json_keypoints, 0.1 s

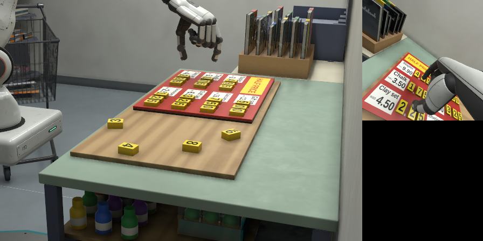R 576 371 972, 4 2 -100, 100 -3 4, 52, tips 22 16 177, 22 117 178, 9 62 105, -14 58 93, -31 56 84. Base. Camera 949 -1244 1319, -24 91 -33, 96 26 2
{"arm": {"points": [571.8, 369.4, 1092.0, 540.2, 372.2, 970.7, 612.5, 370.2, 973.4], "thumb": [21.6, 16.0, 176.6], "index": [21.6, 117.2, 177.9], "middle": [8.7, 62.1, 105.5], "ring": [-14.1, 58.0, 92.9], "little": [-30.6, 55.8, 83.8]}, "base": [0.0, 0.0, 0.000]}

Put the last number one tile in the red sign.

{"arm": {"points": [543.9, 353.1, 1126.1, 512.1, 354.6, 1004.8, 584.7, 352.6, 1007.5], "thumb": [21.6, 15.7, 176.6], "index": [21.6, 117.5, 178.0], "middle": [9.1, 62.2, 105.0], "ring": [-14.4, 57.3, 93.2], "little": [-30.3, 55.9, 84.2]}, "base": [-0.1, 0.0, 0.000]}
